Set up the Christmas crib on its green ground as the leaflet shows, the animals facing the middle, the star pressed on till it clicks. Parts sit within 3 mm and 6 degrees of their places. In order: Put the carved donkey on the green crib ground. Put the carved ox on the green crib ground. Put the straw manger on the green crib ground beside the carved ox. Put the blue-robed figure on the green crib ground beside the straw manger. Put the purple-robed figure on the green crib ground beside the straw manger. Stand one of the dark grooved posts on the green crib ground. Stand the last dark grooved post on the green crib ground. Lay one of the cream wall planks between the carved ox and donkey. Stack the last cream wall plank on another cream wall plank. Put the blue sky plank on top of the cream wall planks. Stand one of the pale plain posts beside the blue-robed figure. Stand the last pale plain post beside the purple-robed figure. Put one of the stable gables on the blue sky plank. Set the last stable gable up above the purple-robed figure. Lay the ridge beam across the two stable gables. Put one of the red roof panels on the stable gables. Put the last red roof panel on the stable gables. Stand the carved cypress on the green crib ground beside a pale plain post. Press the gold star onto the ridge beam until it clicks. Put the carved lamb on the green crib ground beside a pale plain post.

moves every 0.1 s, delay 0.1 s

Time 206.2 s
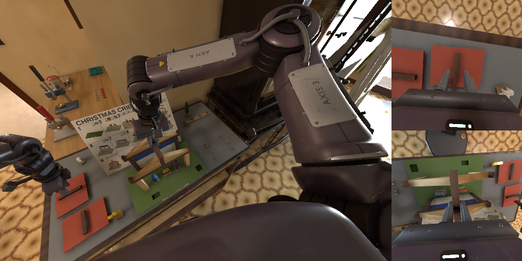C550 R457610320483598488418479446015e542523320 L358653289483598487440501580032e373547234 E482550

R501502499
R502502499
hold
R503500500
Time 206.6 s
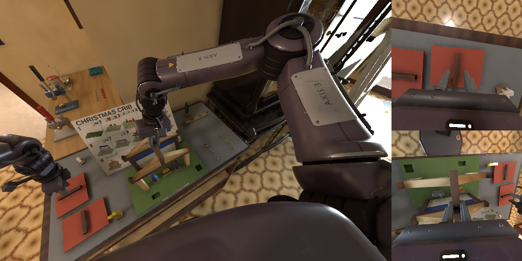C550 R458612320481597486419476447015e544524321 L358653289483598487440501580032e373547234 E482550

hold
R503499500501500499500
R502500499503500496500
R502500499504500495500
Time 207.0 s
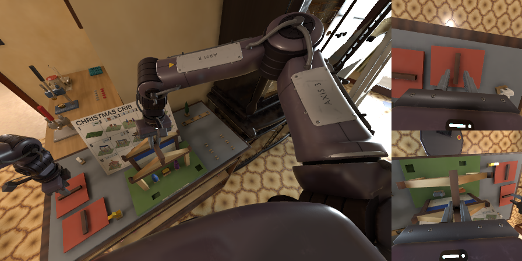C551 R458612320483598487418479446015e542523320 L357653289483598487440501580032e373547234 E482550

R501500499504500494500
R501500499504500494500
R501501499504500493500
R502501499505500493500
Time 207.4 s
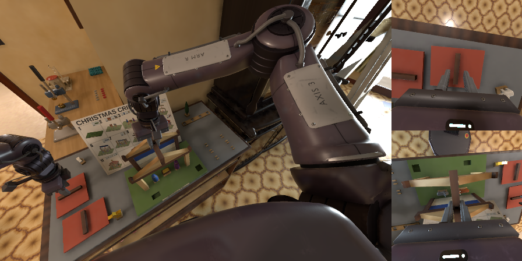C550 R458612320493600494417491445015e535521318 L358653289483598487440501580032e373547234 E482550

R502501499505500493500
R501502499504500494500
R501502499
R501503498
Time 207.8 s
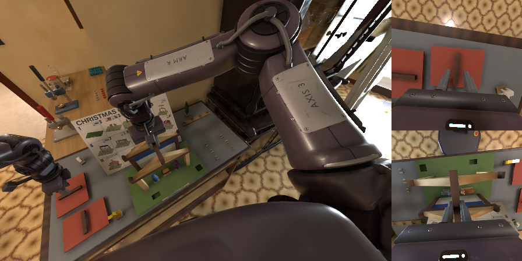C550 R458613320501600499417501445015e529520315 L358654289483598487440501580032e374547235 E482550

R502505499
R502504499
hold
hold
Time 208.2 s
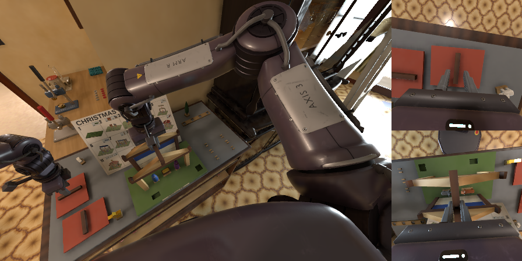C550 R458615320501600500417500445015e529520316 L358653289483598487440500580032e373547235 E482550

hold
hold
L501505498e500508502
L500511497501500501500e499512499
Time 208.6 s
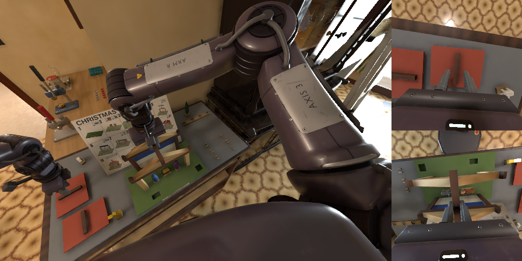C550 R458615320501600500417500445015e529520316 L358654289483598487440500580032e373548234 E482550

L498514496
L498513498
L499510498
L500507498
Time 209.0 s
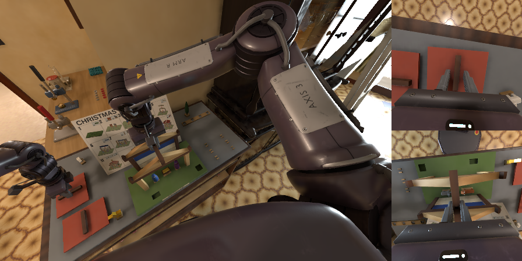C550 R458615320501600500417500445015e529520316 L356660288483598487440500580032e373552235 E482550

hold
hold
R502501499499500500514 L501499499500500500468
R502501499499500500509
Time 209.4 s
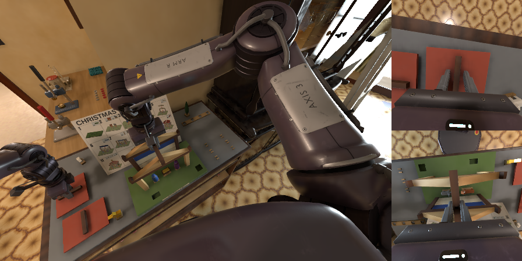C550 R458615320500600499417500445015e529520316 L356662287483598487440500580032e373552235 E482550

hold
hold
R501500499
hold
